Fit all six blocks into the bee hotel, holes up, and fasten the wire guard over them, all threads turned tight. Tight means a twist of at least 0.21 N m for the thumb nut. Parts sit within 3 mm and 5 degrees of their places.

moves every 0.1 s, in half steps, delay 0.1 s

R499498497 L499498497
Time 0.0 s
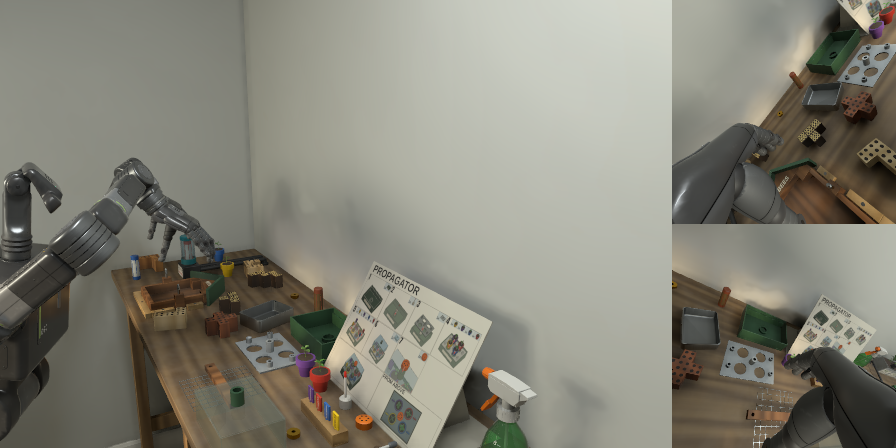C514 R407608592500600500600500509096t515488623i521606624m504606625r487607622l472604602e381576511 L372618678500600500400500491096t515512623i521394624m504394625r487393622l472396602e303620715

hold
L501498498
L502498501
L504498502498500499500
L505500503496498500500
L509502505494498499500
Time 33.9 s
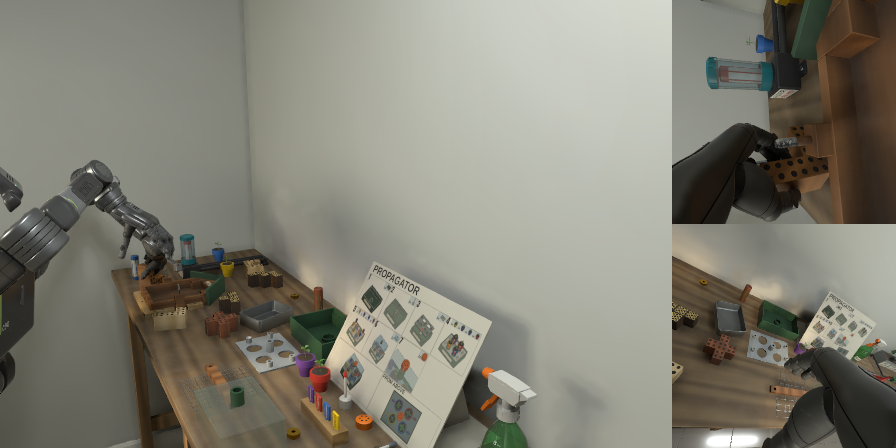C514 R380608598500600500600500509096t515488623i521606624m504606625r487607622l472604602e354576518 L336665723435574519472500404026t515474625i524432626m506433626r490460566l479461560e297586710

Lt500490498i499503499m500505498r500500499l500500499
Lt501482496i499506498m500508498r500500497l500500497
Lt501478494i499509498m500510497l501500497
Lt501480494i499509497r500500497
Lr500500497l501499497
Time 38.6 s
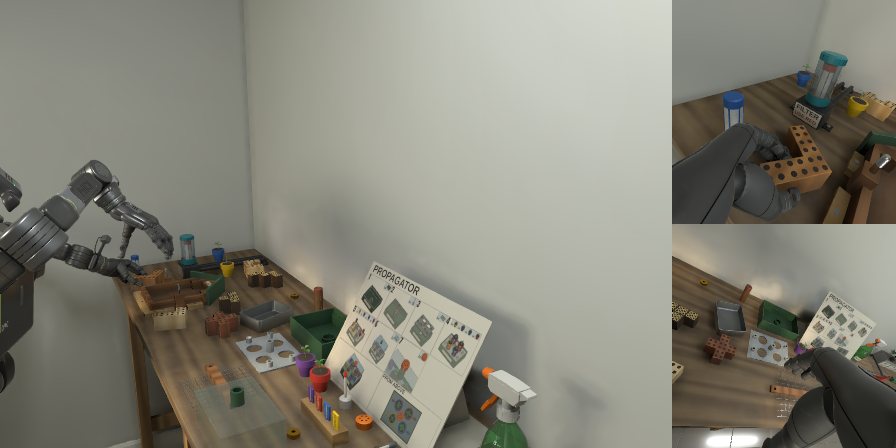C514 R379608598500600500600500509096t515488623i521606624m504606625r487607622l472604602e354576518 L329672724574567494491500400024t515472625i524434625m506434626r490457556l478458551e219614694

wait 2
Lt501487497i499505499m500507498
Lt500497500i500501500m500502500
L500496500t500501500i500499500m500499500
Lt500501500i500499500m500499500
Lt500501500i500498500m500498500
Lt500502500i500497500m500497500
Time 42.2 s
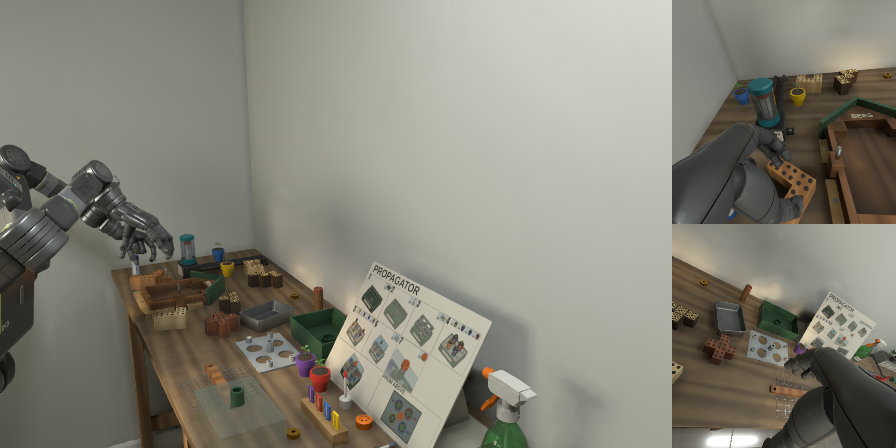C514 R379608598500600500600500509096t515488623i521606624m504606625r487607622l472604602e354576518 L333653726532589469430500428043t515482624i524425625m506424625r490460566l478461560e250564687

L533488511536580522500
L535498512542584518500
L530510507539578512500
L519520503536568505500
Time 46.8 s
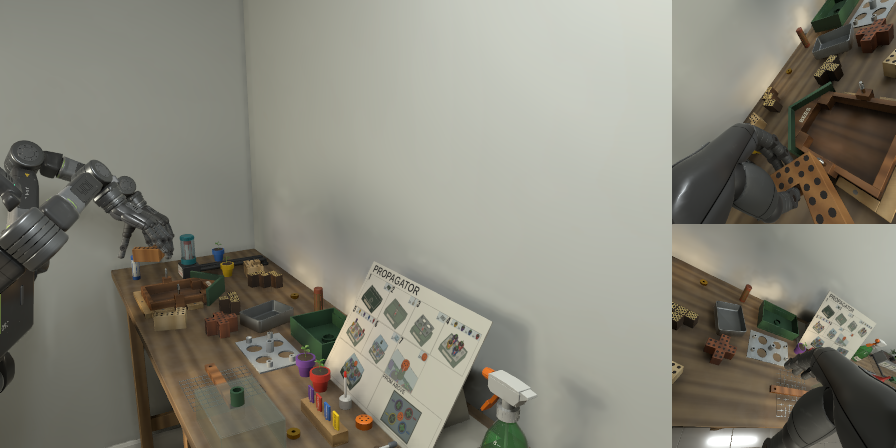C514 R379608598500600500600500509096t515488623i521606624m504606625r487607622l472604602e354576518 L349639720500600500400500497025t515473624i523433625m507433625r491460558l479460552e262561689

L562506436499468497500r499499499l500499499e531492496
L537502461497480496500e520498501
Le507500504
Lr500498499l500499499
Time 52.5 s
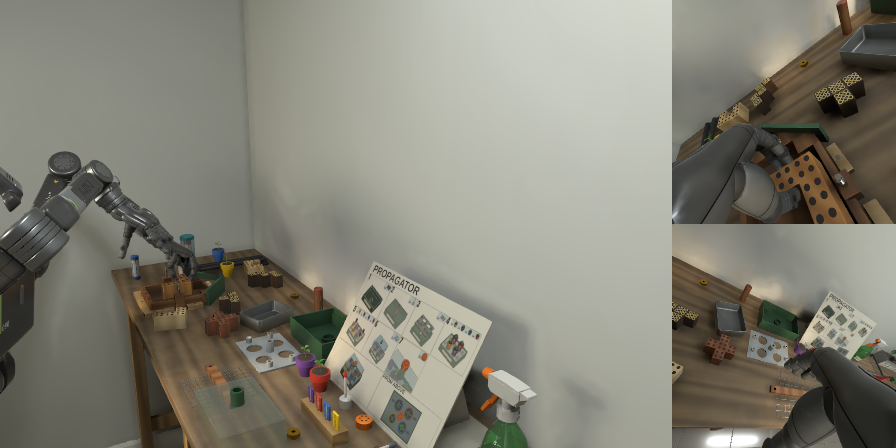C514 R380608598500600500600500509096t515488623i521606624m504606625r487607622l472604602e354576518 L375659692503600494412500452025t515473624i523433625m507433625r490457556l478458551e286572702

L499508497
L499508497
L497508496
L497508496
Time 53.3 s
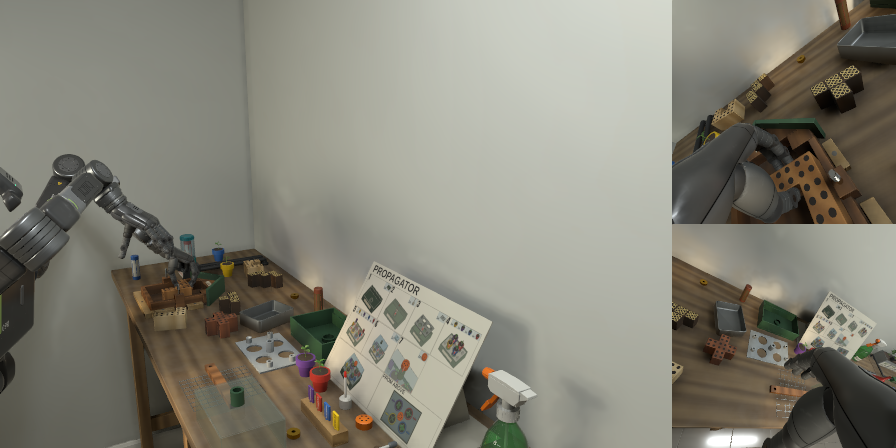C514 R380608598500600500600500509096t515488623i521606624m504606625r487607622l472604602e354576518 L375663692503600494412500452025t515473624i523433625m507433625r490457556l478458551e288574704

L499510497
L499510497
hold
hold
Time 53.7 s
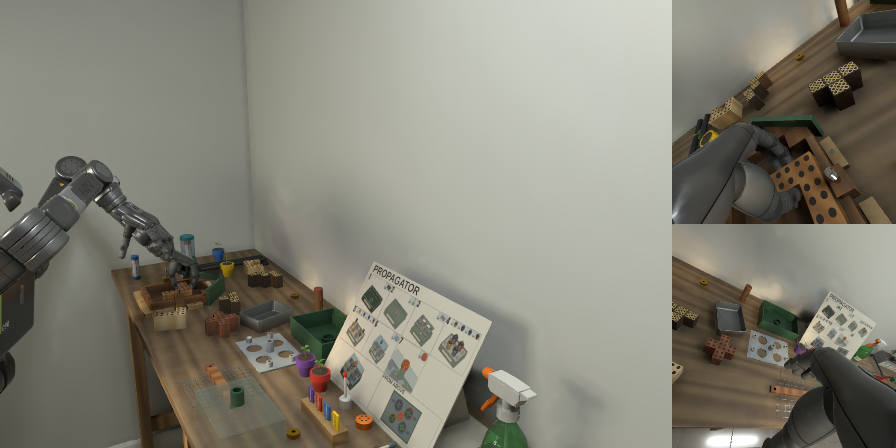C514 R380608598500600500600500509096t515488623i521606624m504606625r487607622l472604602e354576518 L376666692503600494412500452025t515473624i523433625m507433625r490457556l478458551e289576705

L496498498
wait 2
Lt502492498i500504499m499503499
L499496497t501497500i500501500m500501500
Lt500501500i500499500m500499500
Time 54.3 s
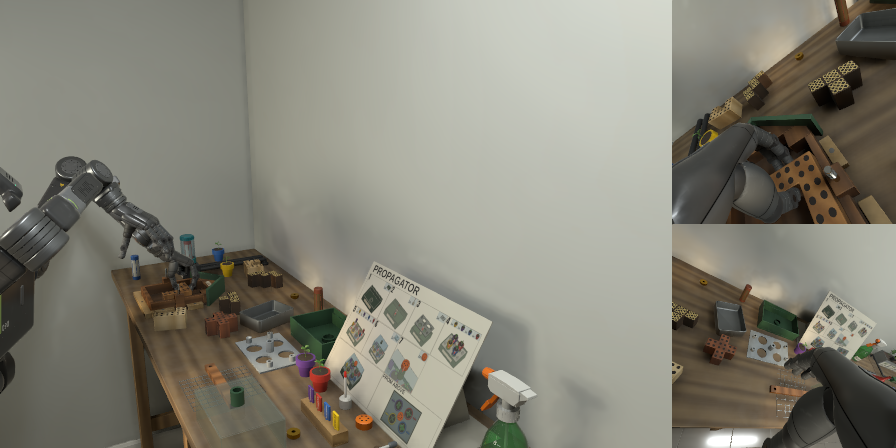C514 R380608598500600500600500509096t515488623i521606624m504606625r487607622l472604602e354576518 L375666692503600494412500452026t516474625i524433626m506433625r490457556l478458551e289576706

Lt500501500i500499500
Lt500502500i500498500m500498500
Lt500502500i500497500m500497500
Lt500505500i500495500m500495500r500501501l500501501
Lr500501502
Lr500502506l501502505
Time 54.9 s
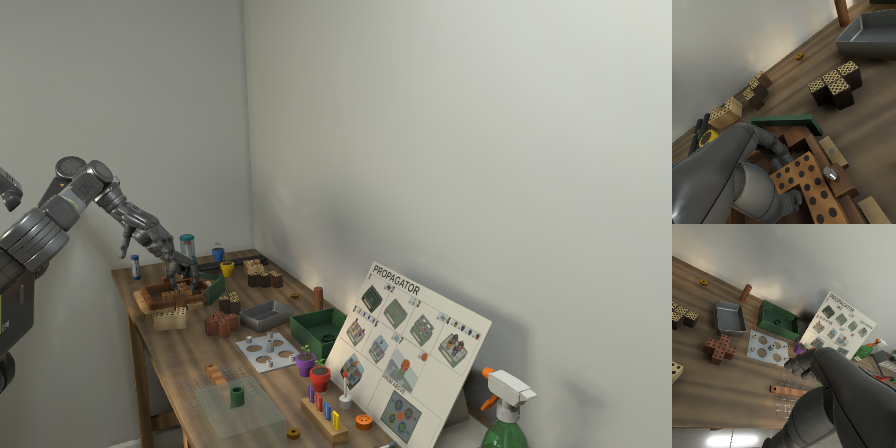C514 R380608598500600500600500509096t515488623i521606624m504606625r487607622l472604602e354576518 L375666692503600494412500452035t515478624i524428626m506428625r490458556l478459551e289576705

L498492499r500501504l501501504
L498478499r500502504l501501506
L498458499r500502503
L499434497r500501503l501501503e472478485
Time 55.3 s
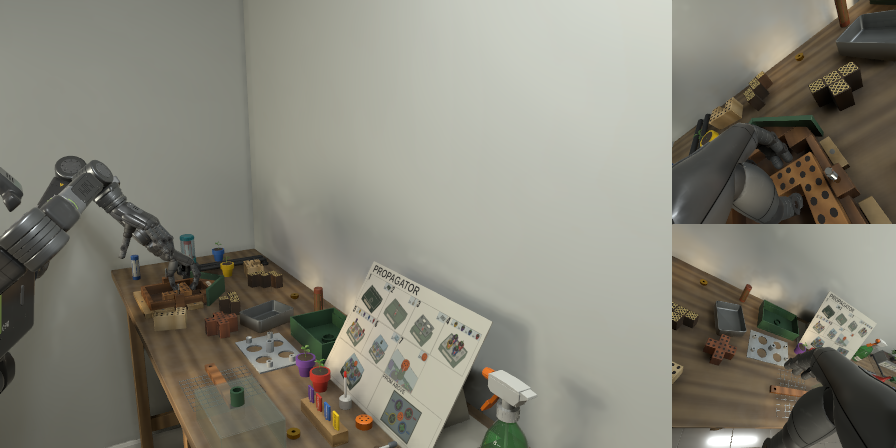C514 R380608598500600500600500509096t515488623i521606624m504606625r487607622l472604602e354576518 L375665692503600494412500452038t515480624i524427626m506427625r490460561l479460556e288575705

L499418497r500500502l500500502e463488494
L499410497r500500502l500500501e461490493
L497412496r500499502
L499418497
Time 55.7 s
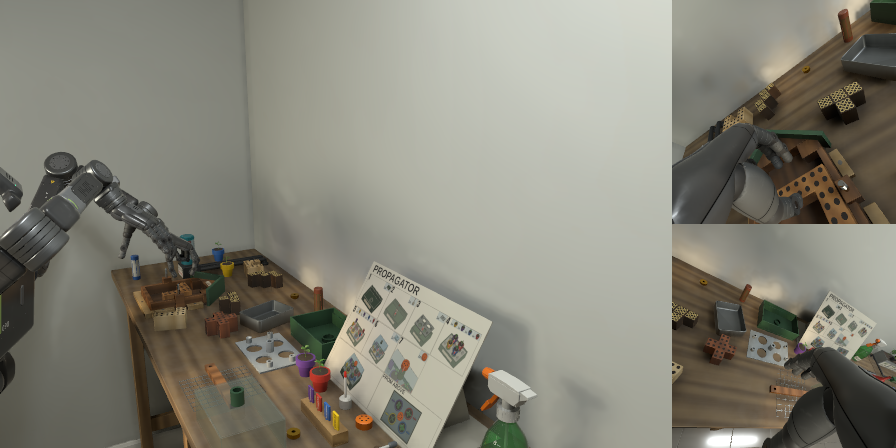C514 R380608598500600500600500509096t515488623i521606624m504606625r487607622l472604602e354576518 L376651692503600494412500452038t515480624i524427626m506427625r490461565l479461559e282572703

L499432497
L498450499
L496468498
hold
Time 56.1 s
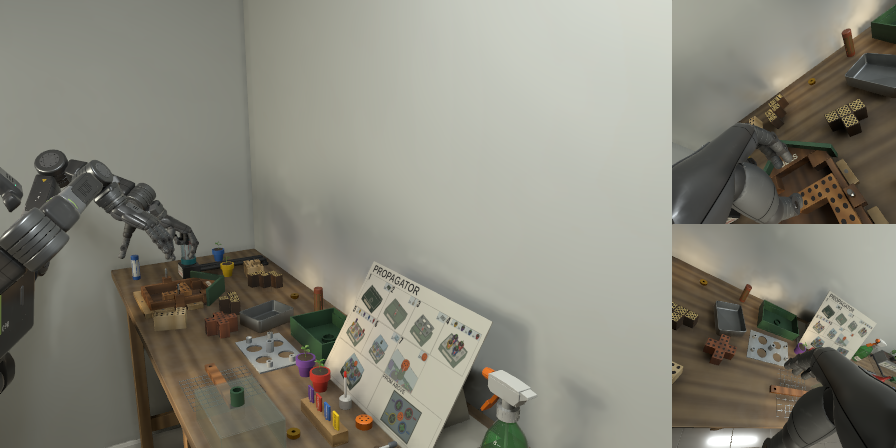C514 R380608598500600500600500509096t515488623i521606624m504606625r487607622l472604602e354576518 L375637692503600494412500452038t515480624i524427626m506427625r490460566l479461559e277570701

L499494497
hold
hold
hold
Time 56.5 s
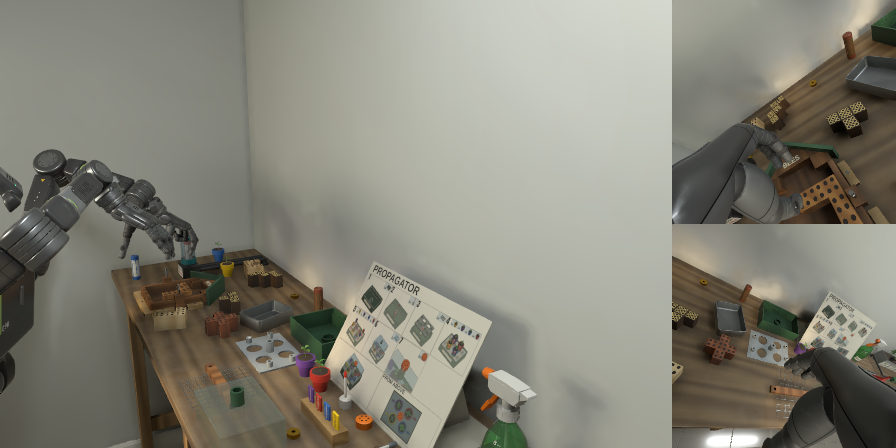C514 R380608598500600500600500509096t515488623i521606624m504606625r487607622l472604602e354576518 L376636692503600494412500452038t515480624i524427626m506427625r490460566l479461559e277570701

L498496499
L495494504
L492492511498498499500
L486490518499496497500
L483488523497494496500
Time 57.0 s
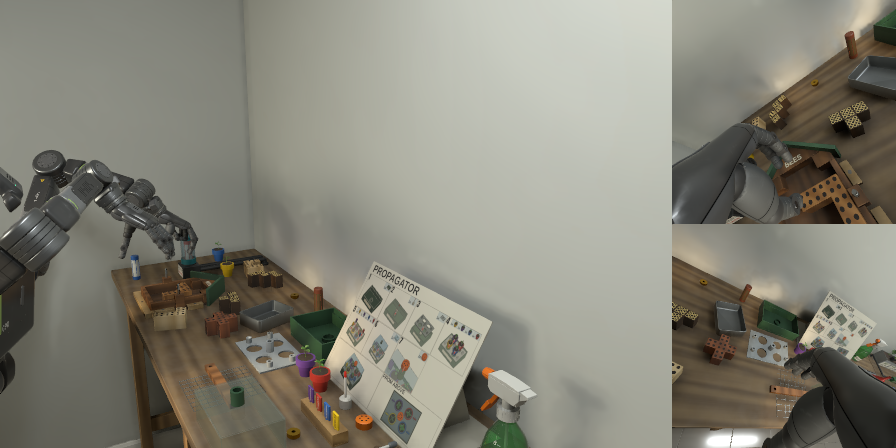C514 R380608598500600500600500509096t515488623i521606624m504606625r487607622l472604602e354576518 L374635694504600493413500451038t515480624i524427626m506427625r490460566l479461559e275571702

L480488528497492496500e468524517
L478488533496490495500e465532522
L474490536494490494500e462538525
L470490539494492494500e460542524
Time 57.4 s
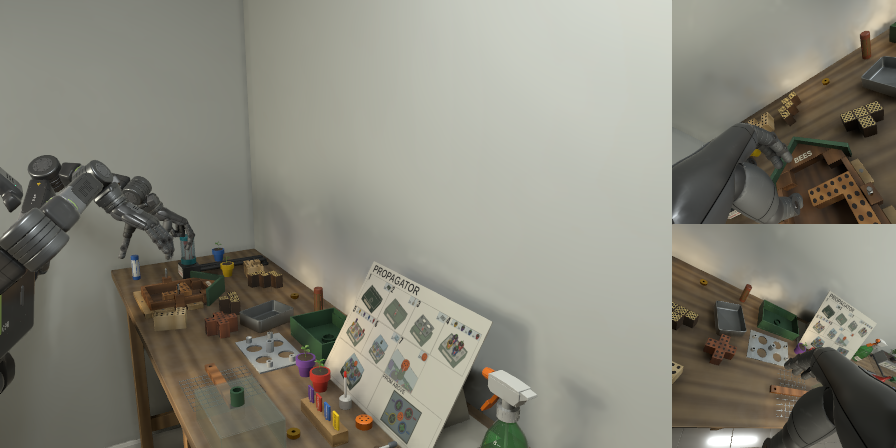C514 R380608598500600500600500509096t515488623i521606624m504606625r487607622l472604602e354576518 L371633700507599491416501446038t515480624i524427626m506427625r490460566l479461559e268576705

L469494538491492495500e461552527
L470498534490492497500e463558528
L473504529488494496500e469564529
L476508523490496497500e473570529
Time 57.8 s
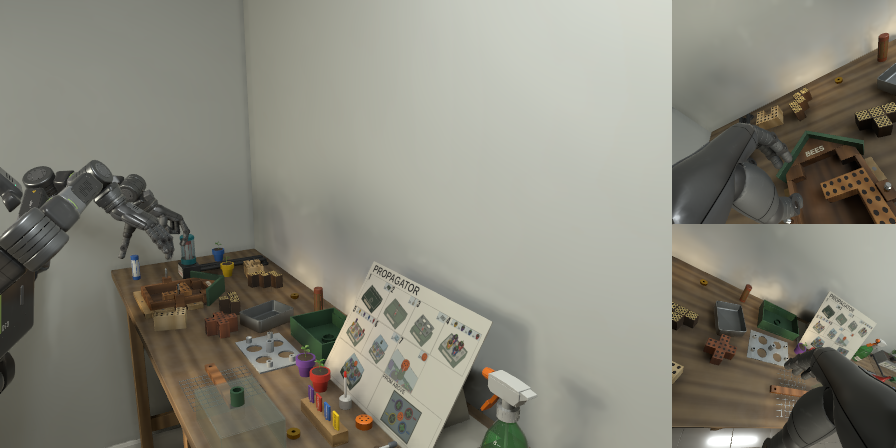C514 R379608598500600500600500509096t515488623i521606624m504606625r487607622l472604602e354576518 L366633707511598485418500442038t515480624i524427626m506427625r490460566l479461559e262584709

L482512517488498498500e482576529
L488514510488502498500e492578528
L496516500488506498500e501578528
L503516490489508499500e511578526
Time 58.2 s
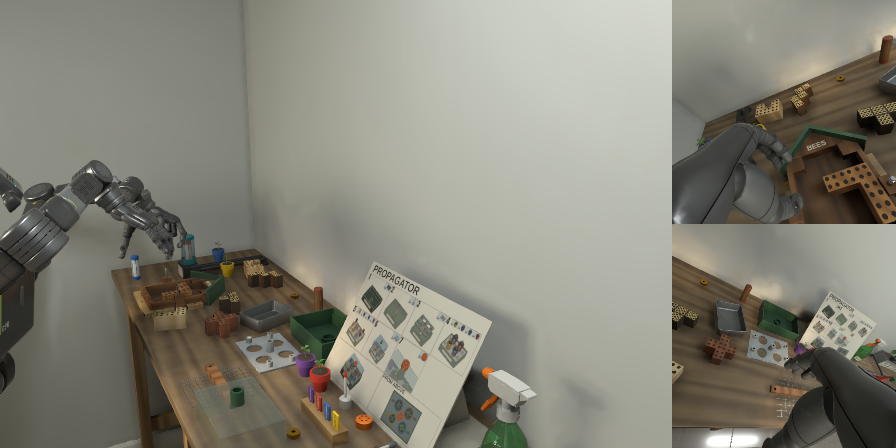C514 R379608598500600500600500509096t515488623i521606624m504606625r487607622l472604602e354576518 L363636710513596476418497443038t515480624i524427626m506427625r490460566l479461559e258602716

L508514481491510500500e523574524
L514512474493514501500e536574522
L522504467495518502500e544564519
L527500458497520501500e553550515
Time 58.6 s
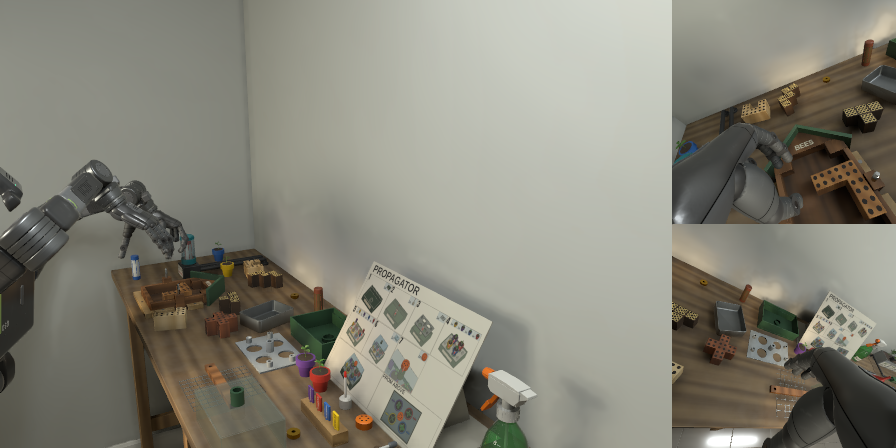C514 R379608598500600500600500509096t515488623i521606624m504606625r487607622l472604602e354576518 L364639706511595470414494449038t515480624i524427626m506427625r490460566l479461559e262613720

L529492454500522500500e557538512
L529486450504522500500e562530508
L529478450506524501500e568524505
L528474447509524500500e571514504
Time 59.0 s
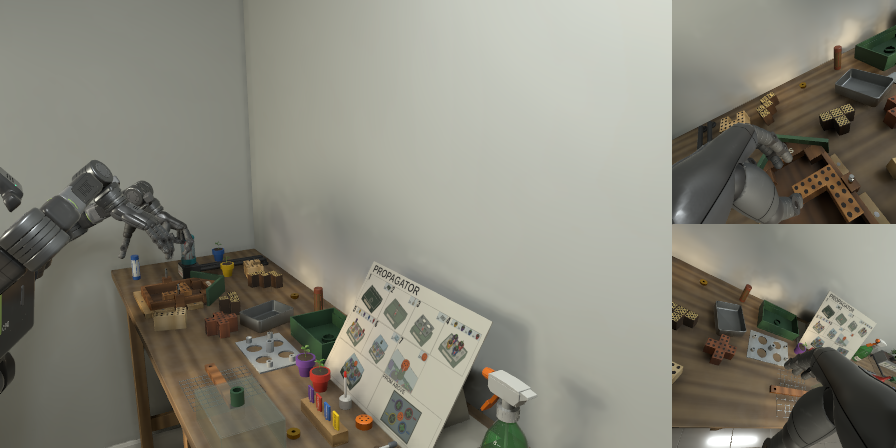C514 R380608598500600500600500509096t515488623i521606624m504606625r487607622l472604602e354576518 L371637696505595470407494464038t515480624i524427626m506427625r490460566l479461559e277622722

Re497496501 L526468451512524499500e566500499
L524466451515522501500e562490499
L520460454518520501500e558482497
L517454455519518499500e558476493
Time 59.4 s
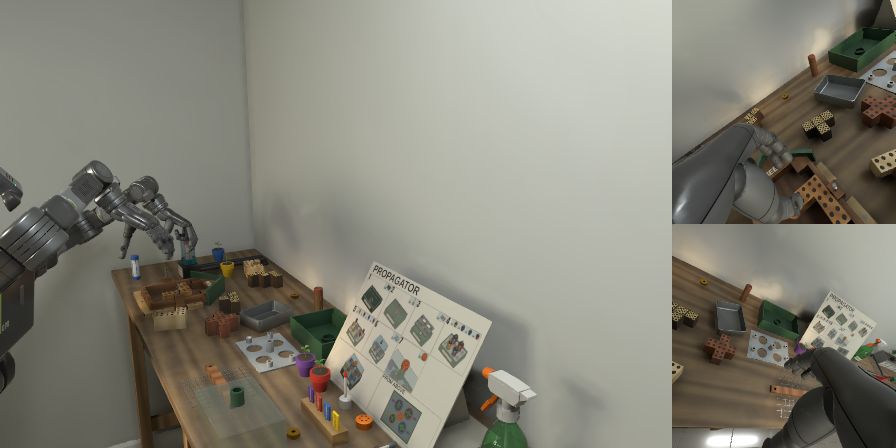C514 R380609598500600500600500509096t515488623i521606624m504606625r487607622l472604602e354576518 L375632689501597477403495476038t515480624i524427626m506427625r490460566l479461559e286623722

L512460461519516499500e547474493
L507460465519514499500e540472492
L504462471516512500500e534472491
Re499498502 L504466475514510499500e527474492
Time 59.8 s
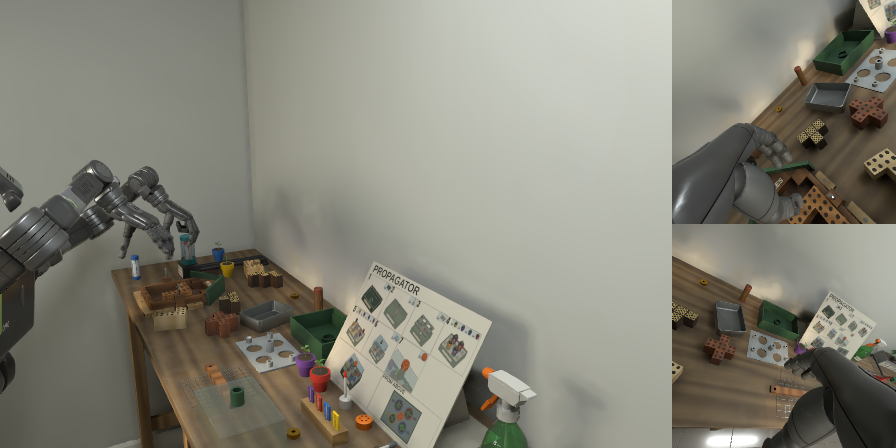C514 R380608598500600500600500509096t515488623i521606624m504606625r487607622l472604602e353575518 L378624682500600490401498487038t515480624i524427626m506427625r490460566l479461559e297616720

L502470479514508499500e521474491
L501474482512506499500e518478492
L499478488509504500500e513482493
L498484490507502499500
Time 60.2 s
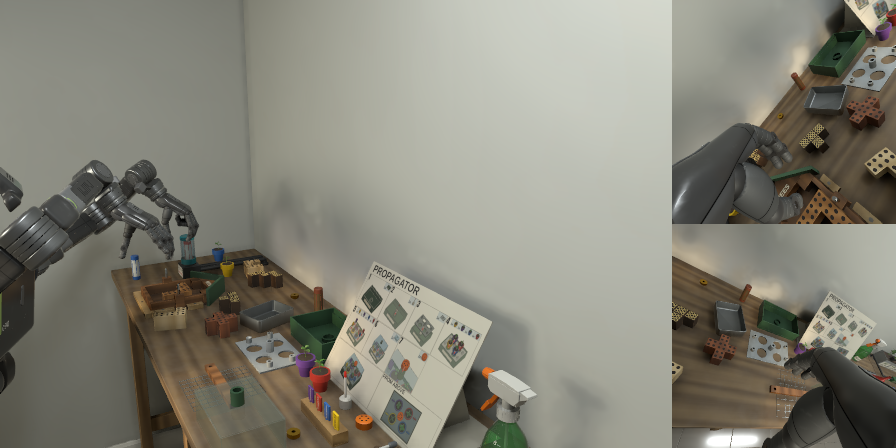C514 R380608598500600500600500509096t515488623i521606624m504606625r487607622l472604602e353575518 L378619679499600498400499491038t515480624i524427626m506427625r490460566l479461559e301612718

hold
hold
hold
R500500479 L501510485500488500500t500501500i500499500m500499501
R502504458500498500500 L503526470500472500500t500506500i500493500m500493501
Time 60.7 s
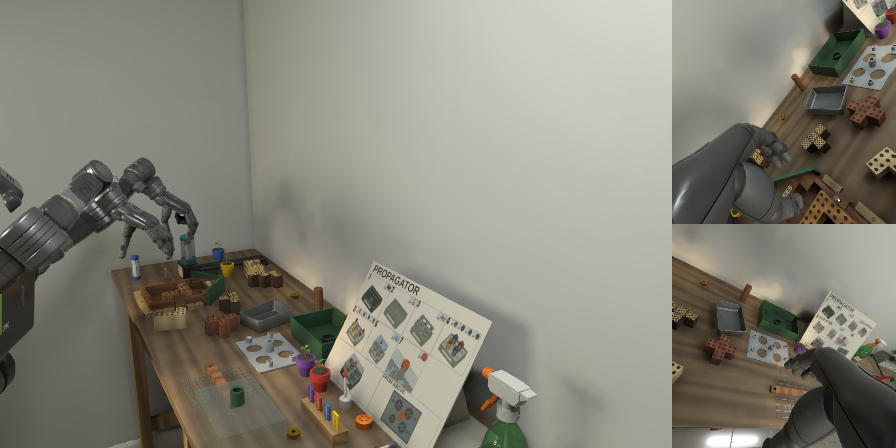C514 R380608598500600500600500509096t515488623i521606624m504606625r487607622l472604602e353576518 L378619679500600500400500491038t515480624i524427626m506427625r490460566l479461559e302611718

R506508421500494500500 L507546449500448500500t500512500i500488500m500488500
R508512396500492500500 L509556437500426500500t500515500i500485500m500485500
R512514377502490501500 L509562432502412501500e586472458
R511514374502490501500 L510560435500406500500t500506500m500494500e588446441
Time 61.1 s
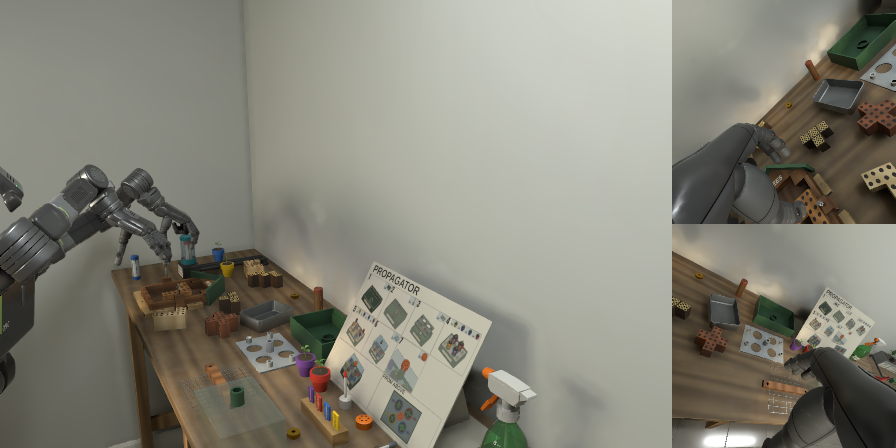C514 R381610586500600499599500512096t515488623i521606624m504606625r487607622l472604602e353579505 L380627671500600499408500462061t515491625i524415626m507415625r490460566l479461559e309610715

R509512387500490500500 L510558439501402498500e583426429
R505510405498492499500 L508556443501400498500e580416414
R504506434 L508558443501400498500e580416398
R503504456500498500500 L507562445500404500500e572426391
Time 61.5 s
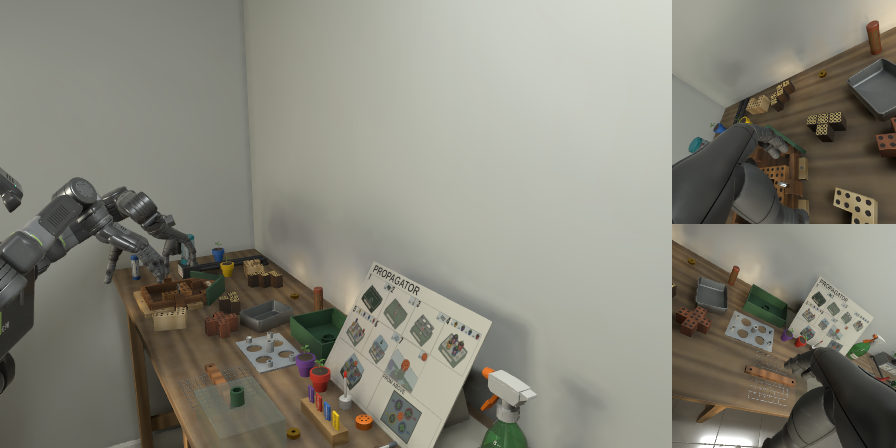C514 R383613562500600500598500519096t515488623i521606624m504606625r487607622l472604602e346590482 L382640657500600500456500410072t515497625i524410626m507409626r490460566l479461559e329594697

R500502479 L507564449500414500500e563444395
L506562460501428498500e548458406
R497496501 L503552474501446498500e534476432
L499538488499466497500e522492459
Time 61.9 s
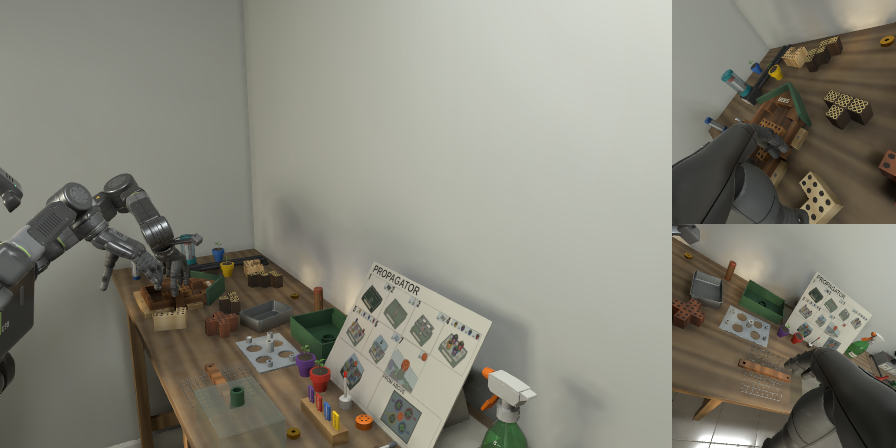C514 R384614558500600500598500519096t515488623i521606624m504606625r487607622l472604602e345591479 L384651649500600500504500400072t515497625i524410626m507409625r490460566l479461559e338586683

L500520496498484499500
hold
hold
L497498501
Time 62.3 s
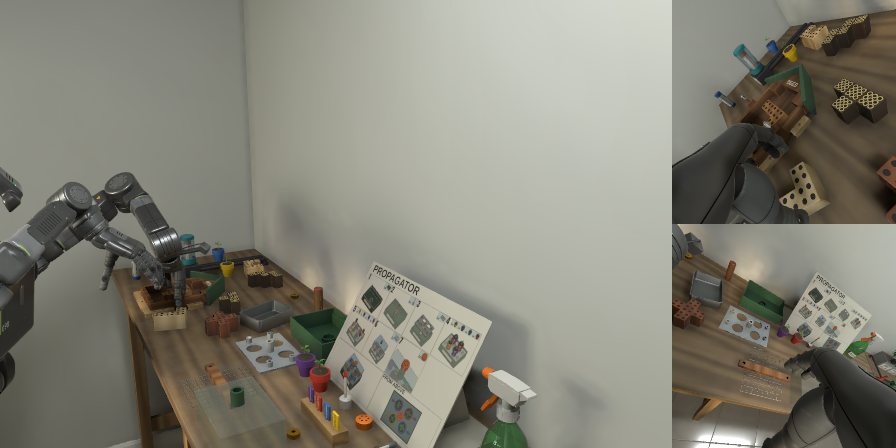C514 R384614558500600500598500519096t515488623i521606624m504606625r487607622l472604602e345591479 L384657647500600500520500402072t515497625i524410626m507409625r490460566l479461559e341585677

hold
hold
hold
R496496500 L496498503
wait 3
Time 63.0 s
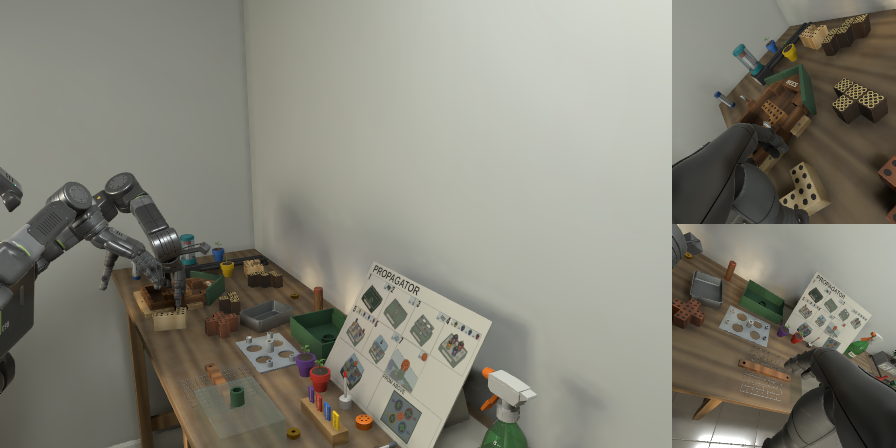C514 R383613558500600500598500519096t515488623i521606624m504606625r487607622l472604602e344590479 L384657647500600500519500402072t515497625i524410626m507409625r490460566l479461559e340585678

L499508502
L500520500
L500534500498498499500
L498538499
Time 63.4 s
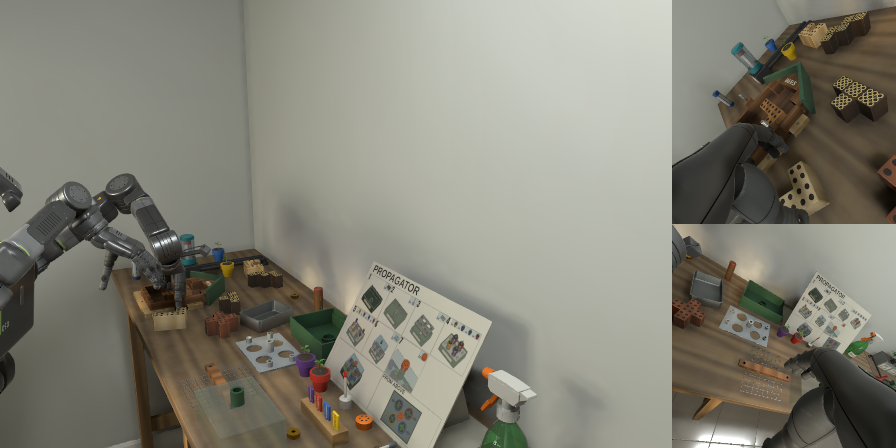C514 R383613558500600500598500519096t515488623i521606624m504606625r487607622l472604602e344590479 L384660647500600500520500402072t515497625i524410626m507409625r490460566l479461559e342587678

L497536501
L497532501t500498500i500502500m500503500
L497524501t500496500i500504500m500505500
L497514501
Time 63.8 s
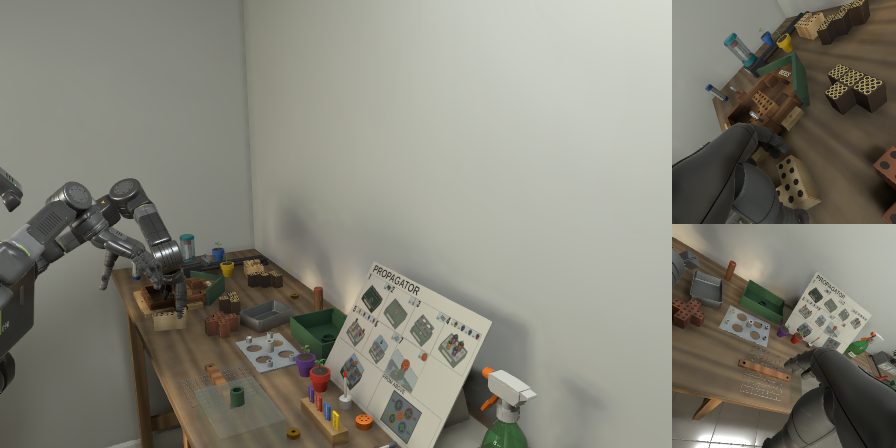C514 R383613558500600500598500519096t515488623i521606624m504606625r487607622l472604602e344591479 L384667647500600499520499402068t515495625i524412626m507412626r490460566l479461559e343590678

L497506501t500496500i500504500m500505500
Lt500496500i500504500m500505500
Lt500496500i500504500m500505500
Lt500496500i500504500m500505500
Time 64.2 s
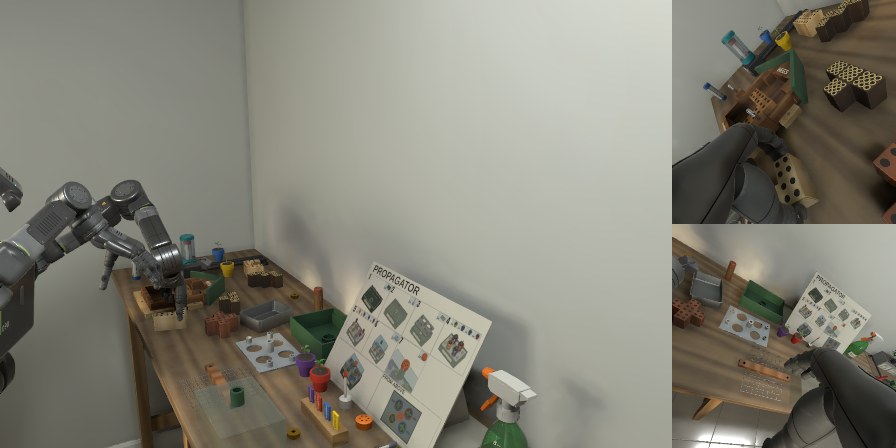C514 R383613558500600500598500519096t515488623i521606624m504606625r487607622l472604602e344590479 L384668647500600500520499402058t515490625i524417626m506418626r490460566l479461559e344590678

Lt500496500i500505500m500502500
Lt500501500m500500499
Lt500499500i500501500m500502500
Lt500493499i500502499m500504499r500500499l500500499
Lt501488499i499504499m500506499r500500497l500500497
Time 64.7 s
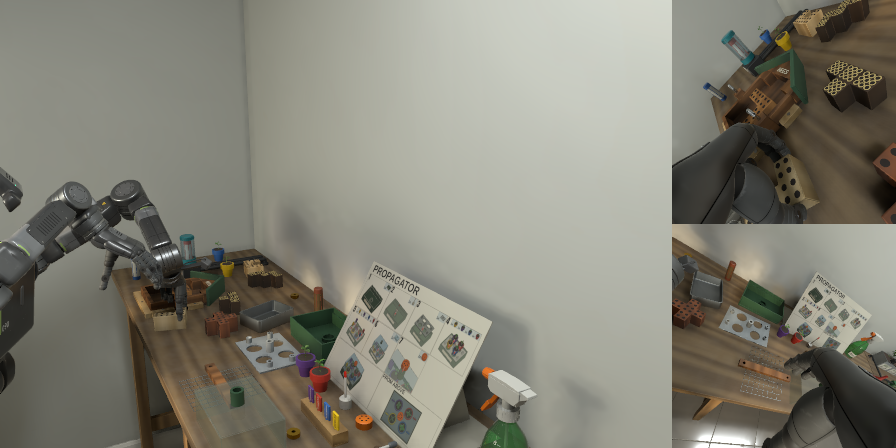C514 R383613558500600500598500519096t515488623i521606624m504606625r487607622l472604602e344590479 L384668647500600499520499402056t515491624i524419626m506419625r490460566l479461559e344590678

L498488499t501487499l501500497
L498468499t500487499i499506500m500507499r500500497
L496442503500508500500r500500497l501499498
L490420510500524500500l501500498e462456516
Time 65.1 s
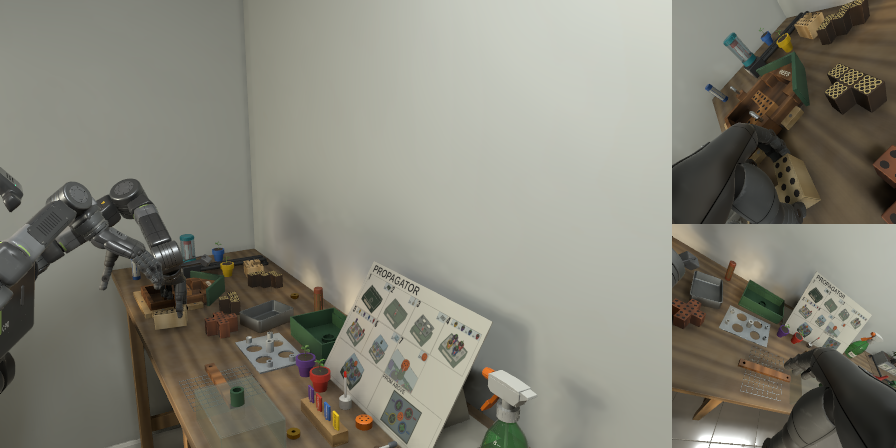C514 R383613558500600500598500519096t515488623i521606624m504606625r487607622l472604602e344590479 L384663647500600499519499402055t515489624i523420625m507420625r490460562l479460556e342588678

L483414518500546500500r500500497l500500498
R496496503 L477426526500570500500r500500497l500500498
L472446531499586502500
L471462532499592502500r500499498l500499498
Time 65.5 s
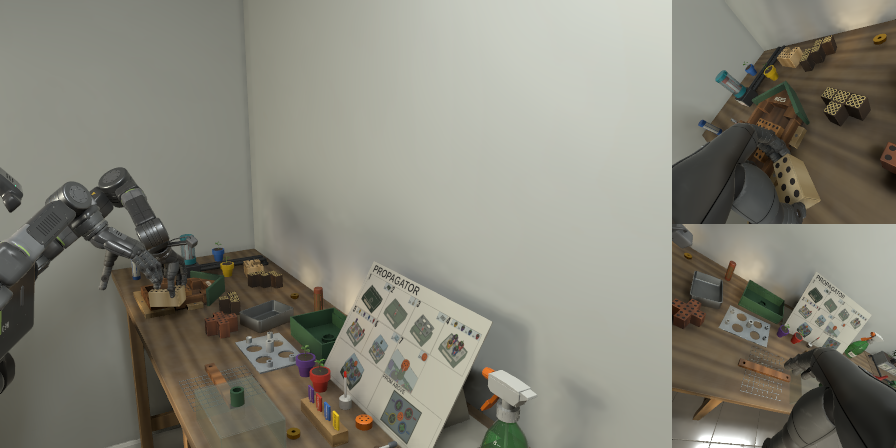C514 R383613558500600500598500519096t515488623i521606624m504606625r487607622l472604602e345591479 L381650651500600499486499401054t515489624i523420625m507420625r491460559l479460554e334582684

L470470534500592500500e409520590
L469478533500594500500e398534593
L469482533500594500500r499499499l500499499e391552594
L467486532500594500500e391578589
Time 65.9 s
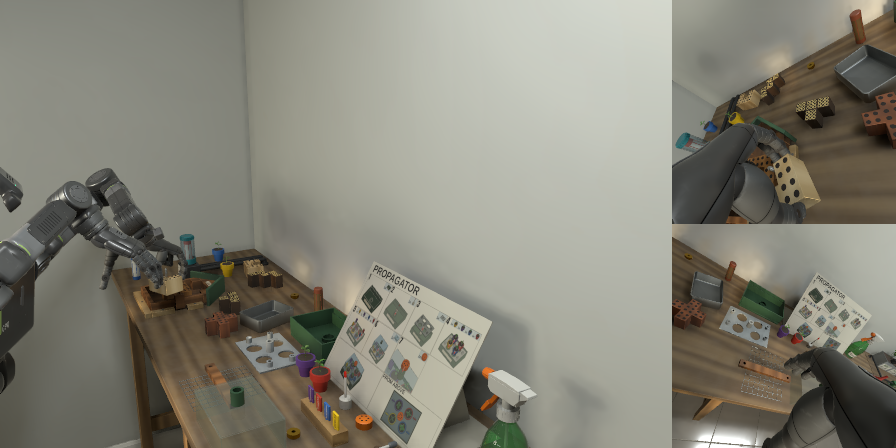C514 R383613558500600500598500519096t515488623i521606624m504606625r487607622l472604602e345591480 L375645658499600499426499433054t515489624i523420625m507420625r490459557l479459552e311588706

L469488533500596500500e395606582
L469490533500596500500r500499499
L470494534500594500500
L468494535501594498500
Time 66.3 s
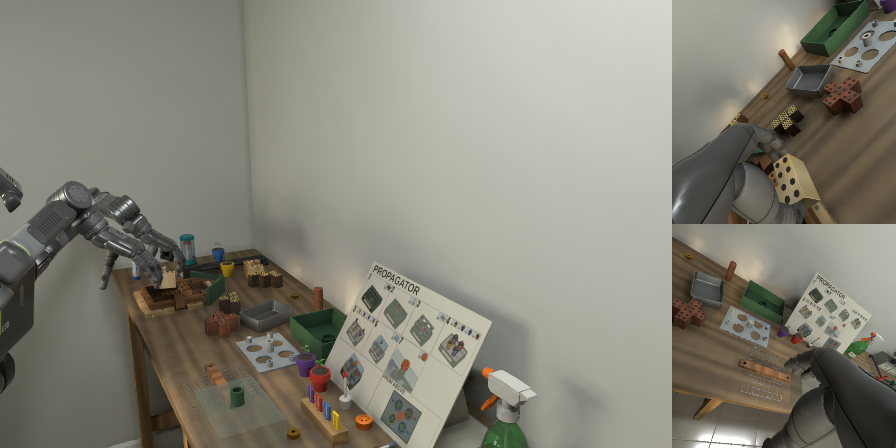C514 R383613559500600500598500519096t515488623i521606624m504606625r487607622l472604602e345591480 L370643664499600499402499482054t515489624i523420625m507420625r490458556l478459551e296603717

L468498535501594498500
L466498534500594500500
L467502537500596500500
L466508538500594500500
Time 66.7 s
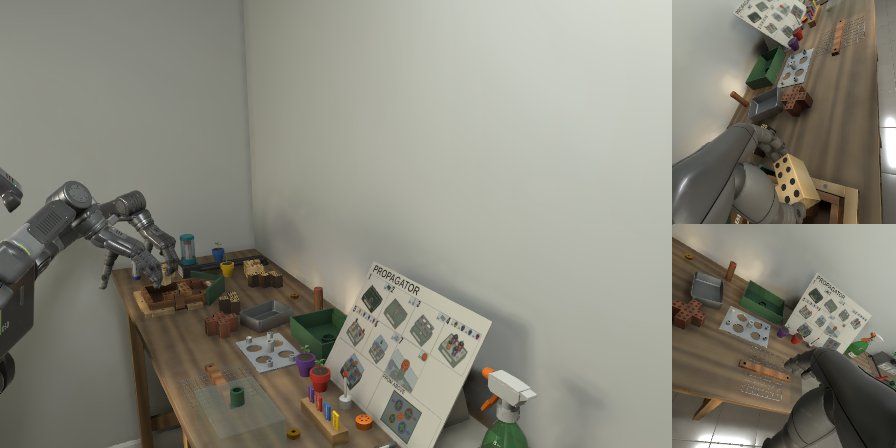C514 R383613559500600500598500519096t515488623i521606624m504606625r487607622l472604602e345591480 L363643672499600499413500550054t515489624i523420625m507420625r490458556l478459551e280620722

L467518537501588498500
L471528530501576498500
L478534520500556500500
L488534510502530501500
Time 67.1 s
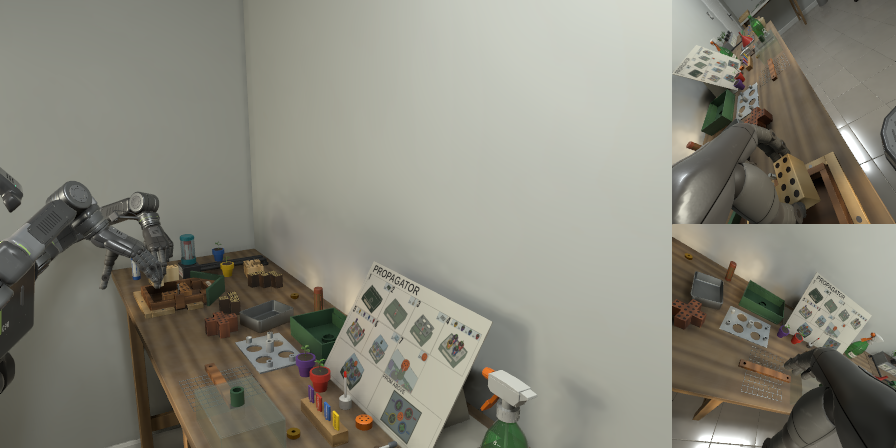C514 R383613559500600500598500519096t515488623i521606624m504606625r487607622l472604602e345591480 L358648678500600499446501584054t515489624i523420625m507420625r490458556l478459551e278623722

L495524502
L498512499
L499502497500500500500
hold
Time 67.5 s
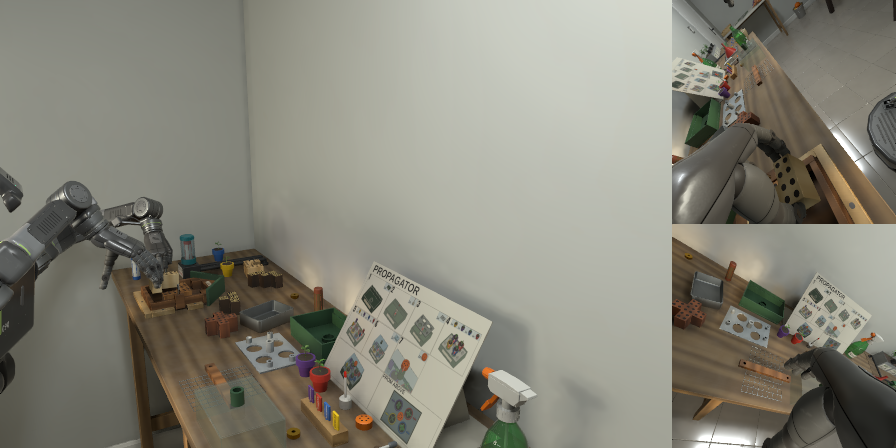C514 R383613559500600500598500519096t515488623i521606624m504606625r487607622l472604602e345591480 L357652679500600500453500588054t515489624i523420625m507420625r490458556l478459551e278624722

L499496497
hold
hold
L499496497
L500496496
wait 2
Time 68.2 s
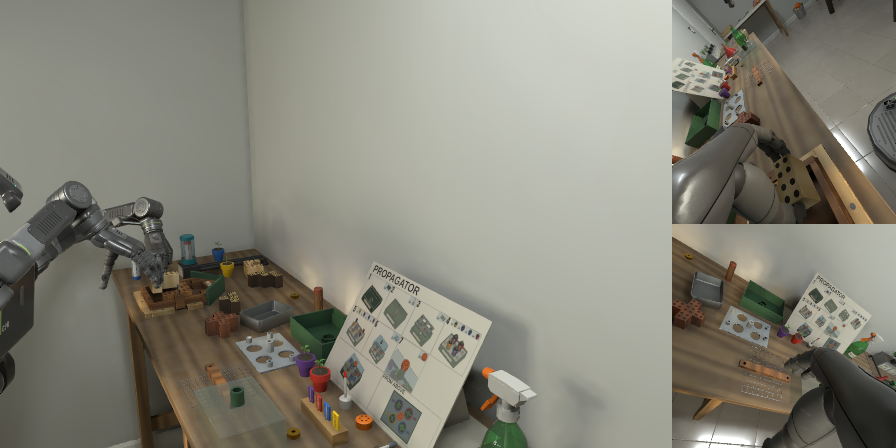C514 R383613559500600500598500519096t515488623i521606624m504606625r487607622l472604602e345591480 L357652678500600500453500588054t515489624i523420625m507420625r490458556l478459551e278623722

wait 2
L496498498501500498500
L495498497503500495500
L495498497
L496500495503500495500t501487499i500506499m499508498r500499499
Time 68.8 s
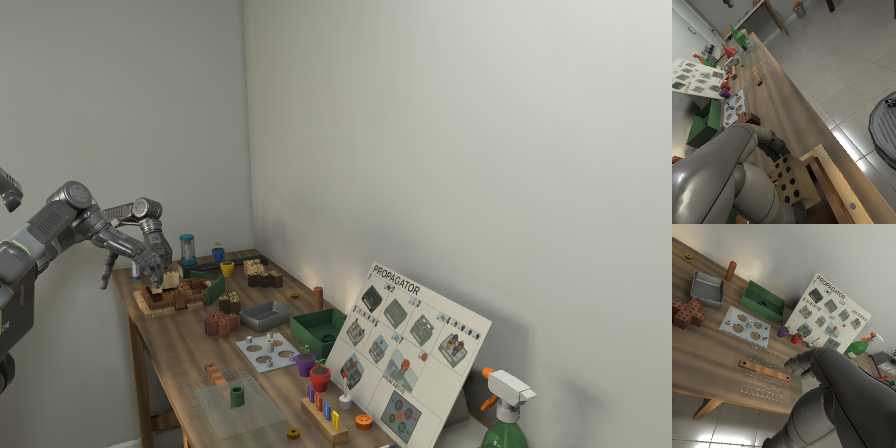C514 R383613559500600500598500519096t515488623i521606624m504606625r487607622l472604602e345591480 L357652678502600501453500588054t515489624i523420625m507420625r490458556l478459551e277624722

L497504496
L497508496
L498510499
L498510499
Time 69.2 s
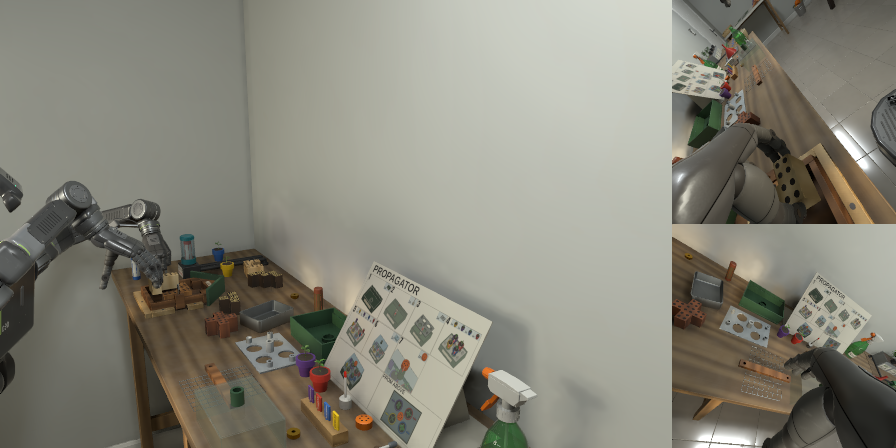C514 R383613559500600500598500519096t515488623i521606624m504606625r487607622l472604602e345591480 L357654678503600501453500588054t515490624i524420625m506420625r490457556l478459551e276625722

L498510499
L501510498
L501510498
L503508499
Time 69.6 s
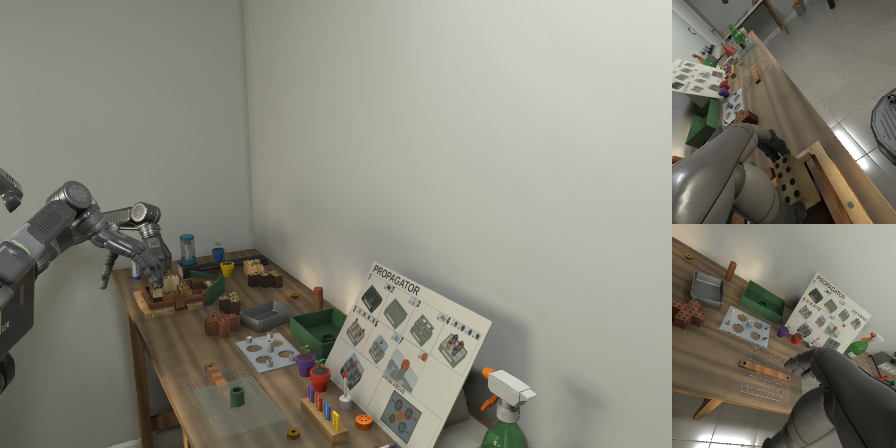C514 R383613559500600500598500519096t515488623i521606624m504606625r487607622l472604602e345591480 L357656678503600501453500588054t515490624i524420625m506420625r490457556l478459551e275625722

L501508498
L501508498
L499510497
L499510497
